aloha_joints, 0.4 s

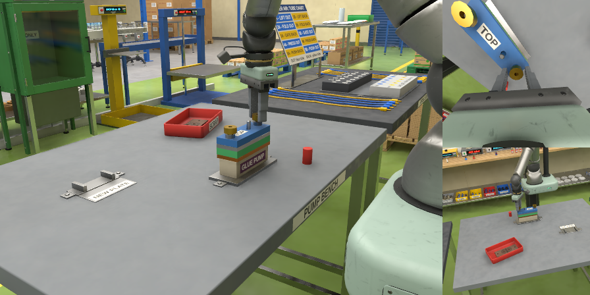R joints 5 36 -30 103 24 47 77, 500 -238 126, 0 0 -100, 83 -55 0, 37. Torso joints 582. Base. Camera 6 637 383, 54 -78 -32, -83 -56 -1
[0.081, 0.636, -0.527, 1.794, 0.422, 0.820, 1.339, 0.34, 0.582, 0.000, 0.000, 0.000]

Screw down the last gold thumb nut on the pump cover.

[0.251, 0.595, -0.298, 1.793, 0.240, 0.786, 0.554, 0.34, 0.582, 0.000, 0.000, 0.000]
